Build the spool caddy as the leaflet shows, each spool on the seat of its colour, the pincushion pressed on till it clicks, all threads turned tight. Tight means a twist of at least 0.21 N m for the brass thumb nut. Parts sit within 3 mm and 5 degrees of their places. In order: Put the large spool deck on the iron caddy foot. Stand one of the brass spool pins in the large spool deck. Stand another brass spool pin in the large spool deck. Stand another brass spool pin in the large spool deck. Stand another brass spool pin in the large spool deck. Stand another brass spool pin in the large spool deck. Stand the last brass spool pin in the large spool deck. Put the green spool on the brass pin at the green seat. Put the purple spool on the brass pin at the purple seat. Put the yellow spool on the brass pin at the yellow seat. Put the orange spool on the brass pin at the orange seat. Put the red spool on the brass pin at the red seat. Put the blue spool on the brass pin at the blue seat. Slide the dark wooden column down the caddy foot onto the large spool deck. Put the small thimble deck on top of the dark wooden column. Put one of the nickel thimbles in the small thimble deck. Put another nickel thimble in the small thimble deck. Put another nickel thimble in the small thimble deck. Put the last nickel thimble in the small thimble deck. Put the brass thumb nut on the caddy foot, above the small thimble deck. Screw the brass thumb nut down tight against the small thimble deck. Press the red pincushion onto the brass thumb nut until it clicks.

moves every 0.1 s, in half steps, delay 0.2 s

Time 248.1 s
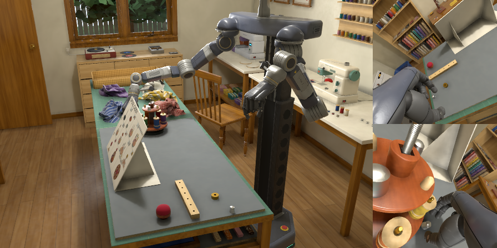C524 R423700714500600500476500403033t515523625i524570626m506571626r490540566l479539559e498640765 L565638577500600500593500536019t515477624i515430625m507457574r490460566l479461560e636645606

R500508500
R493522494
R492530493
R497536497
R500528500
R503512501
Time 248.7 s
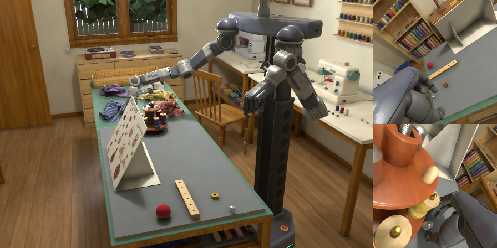C524 R421707713500600500476500403033t515523625i524570626m506571626r490540566l479539559e496640761 L565638577500600500593500536019t515477624i515430625m507457574r490460566l479461560e636645606

hold
hold
hold
R503500501t500507500i500494500m500494500
hold
Rt500507500i500494500m500494500
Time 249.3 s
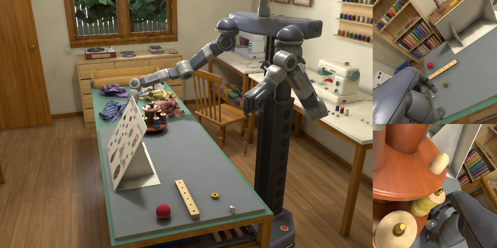C524 R421709713500600500476500403033t515523625i524570626m506570626r490540566l479539559e496640760 L565638577500600500593500536019t515477624i515430625m507457574r490460566l479461559e636645606

Rt500506499i500494499m500494499
Rt500506500i500494500m500494500
Rt500506500i500494500m500494500
Rt500505500i500495500m500495500
R503498501t500502499i500499499m500499499
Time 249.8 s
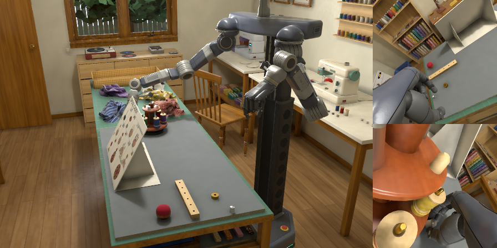C524 R421709713500600500476500403012t515533625i524560626m506560626r490540566l479539559e496640760 L565638577500600500593500536019t515477624i515430625m507457574r490460566l479461560e636645606

Rt501507497i499497498m500497498r500500499l500500499
Rt501510497m500497498r500500497l501500497
R502480495500498500500t501509497
R501448484500492500500r500500497
R506418469500486500500i499496499r500500497l500500498
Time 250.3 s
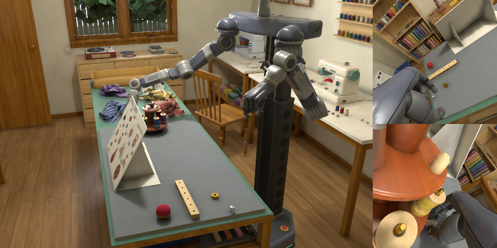C524 R422708713500600500476500403010t515535624i524559625m506559625r490540564l479539558e496640760 L565638577500600500593500536019t515477624i515430625m507457574r490460566l479461560e636645606

R514400454500480500500t500507498i499495499l500500498e481468506
R530392449500476500500r500500497l500500498e482468508
R544390451500476500500e486474508
R559396460499476498500i499496499r499501498l500501498e493480514
R574404470499476498500e498488519
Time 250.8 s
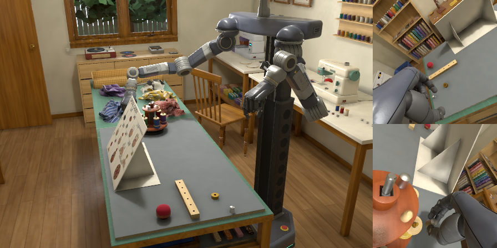C524 R426684702500600500493500400009t515535624i524559625m506559625r491540560l479539554e492633763 L565638577500600500593500536019t515477624i515430625m507457574r490460566l479461560e636644606

R590420485499476498500e508500527
R604438505499476498500t501507498r500501499l500501499e521510537
R601468529499476498500e532522541
R581502551499478498500e541530541
R554526555499482498500e539528533
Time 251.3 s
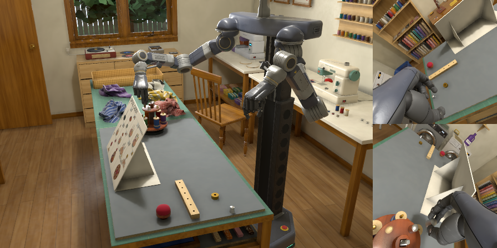C524 R449662698499600500516500401010t515535624i524559626m506559625r490541558l478541553e497635773 L565638576500600500593500536019t515477624i515430625m507457574r490460566l479461560e636644606

R527530545499488498500
R511522528499494498500
R503510512
hold
hold
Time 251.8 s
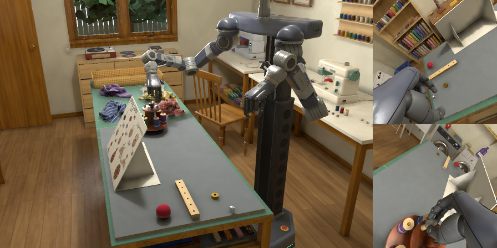C524 R458667708500600500528500404010t515535624i524559626m506559625r490542558l478541552e504640778 L565638577500600500593500536019t515477624i515430625m507457574r490460566l479461560e636644606

hold
R499504503
R497512503
R499516503
R501514502
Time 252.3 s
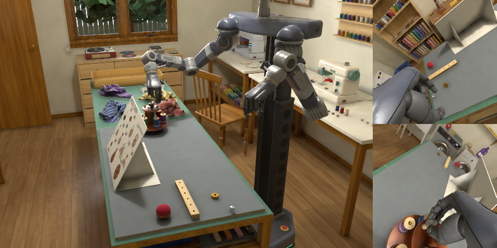C524 R458668708500600500528500404010t515535624i524559626m506559625r490542558l478541552e504640778 L565638577500600500593500536019t515477624i515430625m507457574r490460566l479461560e636644606

R503514501
R503514501500498500500
R503512501
R503512501
hold
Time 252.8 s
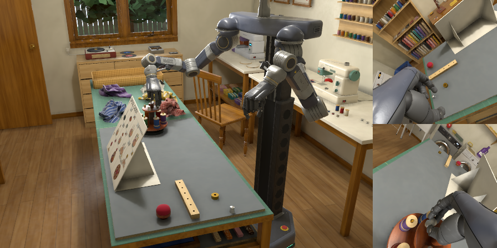C524 R458673709500600500529500404010t515535624i524559626m506559625r490542558l478541552e505642778 L565638577500600500593500536019t515477624i515430625m507457574r490460566l479461559e636644606

R501502502
hold
hold
Rt500505499i500497499
Rt500502500i500499500m500499500
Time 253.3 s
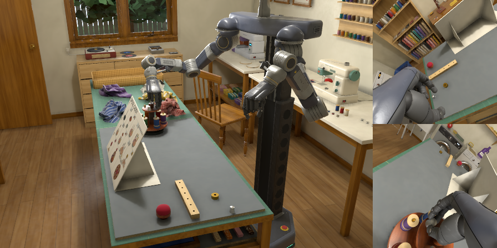C524 R458674709500600500529500404010t515535624i524559626m506559625r490542558l478541552e506642777 L565638577500600500593500536019t515477624i515430625m507457574r490460566l479461560e636644606

Rt500499500i500501500m500501500
Rt500498500i500503500m500502500
R503496501t500497500i500504500m500504500
R503492501t500496500i500505500m500505500
R501472502t500491500i500509500m500509500r500500502l501498502
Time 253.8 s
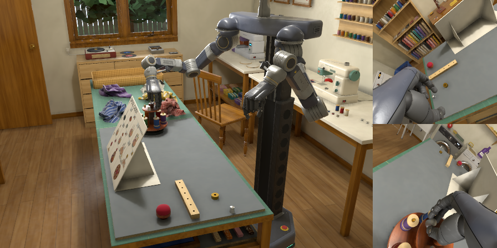C524 R458674708500600500529500404013t515533625i524561626m506561625r490542558l478541552e506642777 L565638577500600500593500536019t515477624i515430625m507457574r490460566l479461560e636644606

R501448502l501498503
R503426501i500505500r500499506l500499506e477468506
R503416501e472460506
R503424501r500499505l500500503e475464503
R503442501r500500502l500500502e480472500
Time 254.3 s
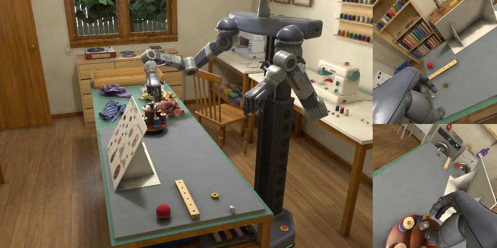C524 R458661709500600500528500404032t514524625i524570626m506570625r490541562l479539557e501636779 L565638577500600500593500536019t515477624i515430625m507457574r490460566l479461560e636644606

R503468501r500500502l501500501
R501490502
hold
hold
hold
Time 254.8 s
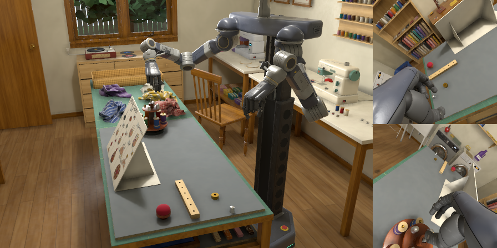C524 R458651709500600500529500404032t514523625i524570626m506570625r490540566l479539559e498632779 L565638577500600500593500536019t515477624i515430625m507457574r490460566l479461560e636644606

hold
B501503500
B504510500
R504498498 B508521500
B512532500
B515542500
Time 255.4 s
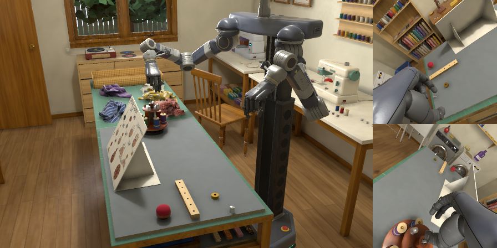C524 R459651706500600499528499404032t514523625i524570626m506570625r490540566l479539559e500632774 L566637574500600499593500536019t515477624i515430625m507457574r490460566l479461559e637644601

B518550500
B520555500
B522558500
B522560500
B522559500
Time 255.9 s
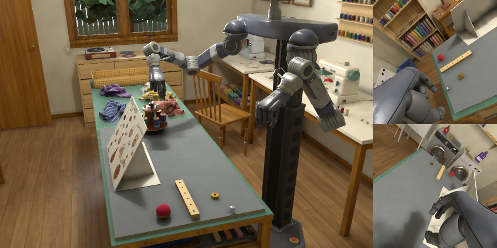C524 R468651675500600500529500404032t514523625i524570626m506570625r490540566l479539559e508632746 L575638543500600500593500536019t515477624i515430625m507457574r490460566l479461560e645644573

B521556500
B519551500
B516544500
B513536500
B509526500
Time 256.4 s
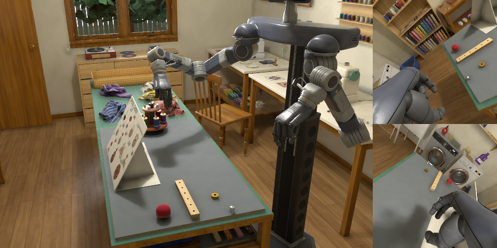C524 R476651644500600500529500404032t514523625i524570626m506570625r490540566l479539559e517632716 L584639512500600500593500536019t515477624i515430625m507457574r490460566l479461560e654644543

B505515500
hold
hold
hold
hold
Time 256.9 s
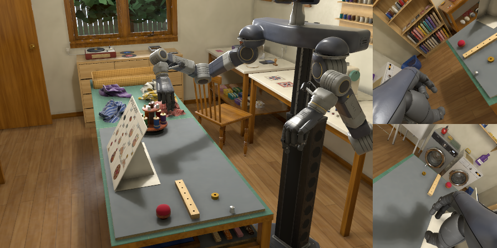C524 R478651638500600500528500404032t514523625i524570626m506570625r490540566l479539559e519632708 L586638506500600500593500536019t515477624i515430625m507457574r490460566l479461560e656644535

hold
R521512464500506500500
R538526434500514500500
R550534418501520502500
R556538406500522500500e508532470
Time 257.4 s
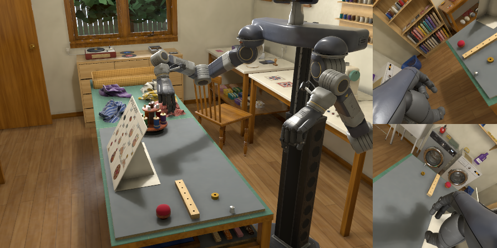C524 R482654631501600500524500403032t514523625i524570626m506570625r490540566l479539559e520635706 L586638506500600500593500536019t515477624i515430625m507457574r490460566l479461560e656644535

R558542401500522500500
R558542401498522501500
R558542401498522501500
R558542401501522502500
R558542401499522503500e497518440
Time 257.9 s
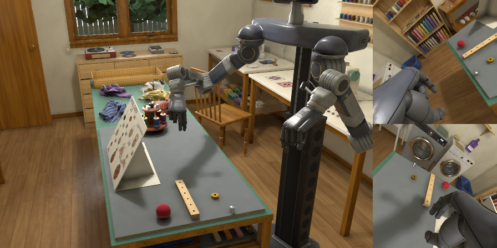C524 R497666604501600500503500400032t514523625i524570626m506570625r490540566l479539559e522644695 L586638506500600500593500536019t515477624i515430625m507457574r490460566l479461559e656644535

R558542401498522501500e497514435
R558542401498522501500e500514428
R558542401498522501500e503512420
R556542402498522501500e507508413
R556544402500524500500e511504409
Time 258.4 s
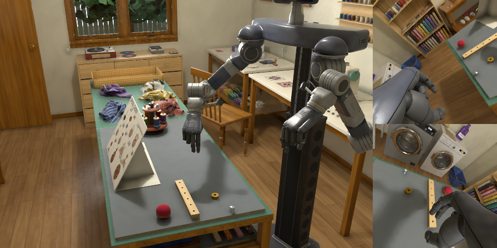C524 R513677575500600500482500402032t514523625i524571626m506570625r490540566l479539559e521648676 L586638506500600500593500536019t515477624i515430625m507457574r490460566l479461560e656645535

R556544402501524502500e516498405
R554542401499522503500e521492400
R554542401498522501500e527488400
R554542403498524501500e536482396
R554542403499524503500e546476393
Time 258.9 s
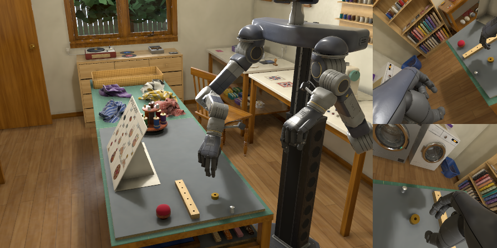C524 R528690547501600501462501408032t514523625i524571626m506570625r490540566l479539559e526647649 L586638506500600500593500536019t515477624i515430625m507457574r490460566l479461560e656644536

R552540406498522501500e557470395
R544534423498518501500e560472411
R532526444498514501500e554474431
R515514471498508501500e533484461
hold
